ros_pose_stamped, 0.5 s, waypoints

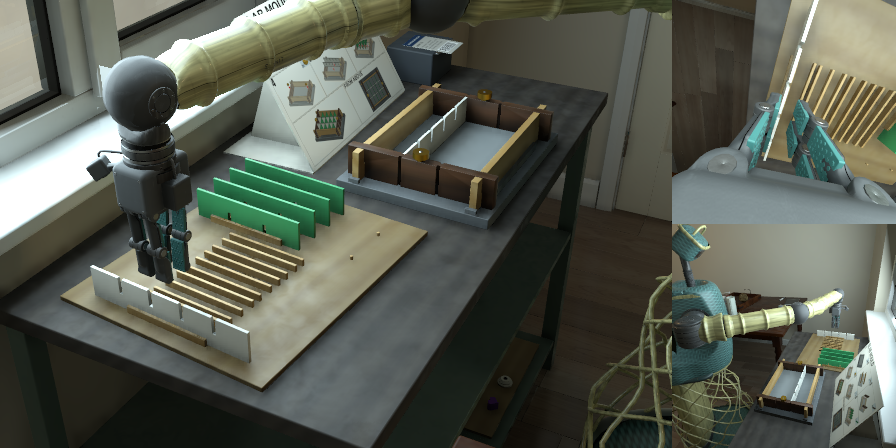R 916 235 117, -1 0 -100, -48 -88 0, 20. Camera 633 1177 754, 5 -85 -52, -100 -6 0
pose: {position: {x: 0.9164, y: 0.2353, z: 0.1170}, orientation: {x: 0.968, y: -0.249, z: -0.004, w: 0.001}}
gripper: {position: 0.0200}

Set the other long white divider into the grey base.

pose: {position: {x: 0.9206, y: 0.2356, z: 0.0493}, orientation: {x: 0.968, y: -0.250, z: -0.001, w: 0.000}}
